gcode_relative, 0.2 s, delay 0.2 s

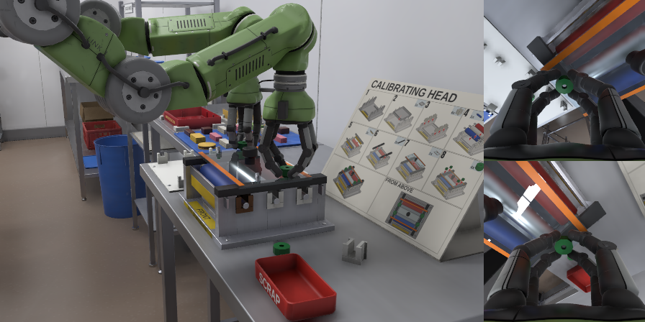R 518 -126 115, 0 0 -100, 73 -68 0, 10, tips 18 -13 147, 18 13 146, -18 12 146, -18 -13 146. L 521 94 116, 0 1 -100, -63 -77 -1, 9, tips 18 12 147, 18 -13 146, -18 -14 146, -18 14 146. Base. Camera 98 -925 381, 36 89 -27, 93 -38 0

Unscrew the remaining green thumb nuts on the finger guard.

T1 G91 G1 X0.0 Y0.0 Z0.0 A0.0 B0.0 C0.0 S0.4
T1 M100 (thumb) 0.1 0.6 -0.5
T1 M100 (index) 0.0 0.2 0.3
T1 M100 (middle) 0.0 -0.1 0.1
T1 M100 (ring) 0.0 -0.6 0.1
T2 G91 G1 X0.0 Y0.0 Z0.0 A0.0 B0.0 C0.0 S0.0
T2 M100 (thumb) 0.0 -5.0 -2.0
T2 M100 (index) 0.0 7.3 -3.1
T2 M100 (middle) 0.0 7.3 -3.0
T2 M100 (ring) 0.0 -7.2 -2.9
